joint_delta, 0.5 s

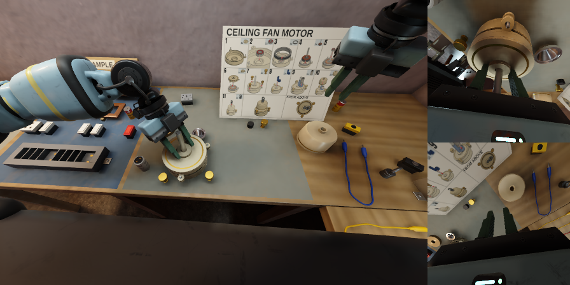R joints 136 51 -85 103 96 -102 -104, 518 -277 1033, 12 -5 -99, -40 -92 -1, 21. L joints 114 45 -85 112 -68 76 -60, 418 108 895, -28 -41 -87, 82 -57 0, 45. Torso joints 360. Base. Camera 202 5 1250, 57 4 -82, 6 -100 0

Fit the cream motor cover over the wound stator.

L490500495500490493499490 B500500500
